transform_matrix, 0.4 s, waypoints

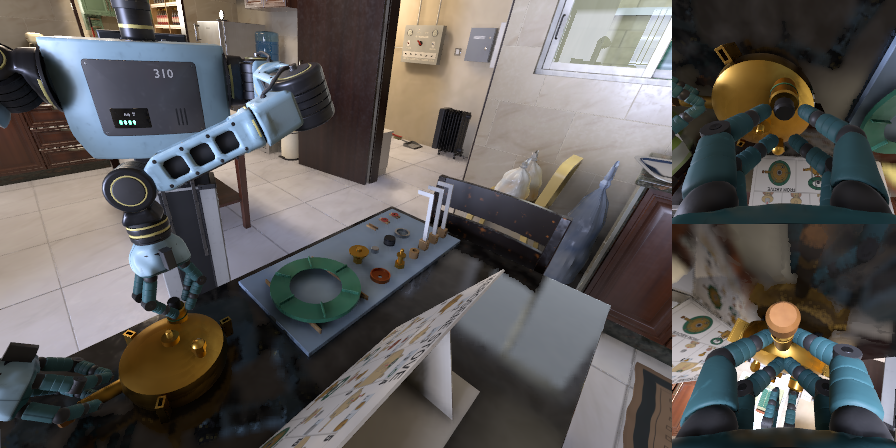R 495 -131 818, -5 78 -63, -88 -33 -34, 15, tips 18 -16 130, 19 14 130, -19 5 131, -19 -5 131. L 423 -4 886, 16 8 -98, -43 90 0, 26, tips 18 22 131, 19 -21 131, -19 -14 129, -19 13 129. Base. Camera 892 78 1302, -78 37 -51, 40 92 5
right matrix: 0.472 -0.880 -0.053 0.495 -0.534 -0.333 0.777 -0.131 -0.702 -0.339 -0.627 0.818; gripper: 0.015; thumb: 0.018 -0.016 0.130; index: 0.019 0.014 0.130; middle: -0.019 0.005 0.131; ring: -0.019 -0.005 0.131
left matrix: -0.888 -0.431 0.162 0.423 -0.423 0.902 0.081 -0.004 -0.182 0.003 -0.983 0.886; gripper: 0.026; thumb: 0.018 0.022 0.131; index: 0.019 -0.021 0.131; middle: -0.019 -0.014 0.129; ring: -0.019 0.013 0.129
base: 0.000 0.000 0.000

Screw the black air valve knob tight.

right matrix: 0.473 -0.880 -0.053 0.495 -0.534 -0.334 0.776 -0.131 -0.701 -0.338 -0.628 0.818; gripper: 0.000; thumb: 0.018 -0.003 0.125; index: 0.022 -0.007 0.120; middle: -0.019 -0.017 0.119; ring: -0.019 0.017 0.119
left matrix: -0.123 -0.992 0.015 0.409 -0.976 0.124 0.180 0.005 -0.180 0.007 -0.984 0.886; gripper: 0.028; middle: -0.019 -0.021 0.131; ring: -0.019 0.021 0.131
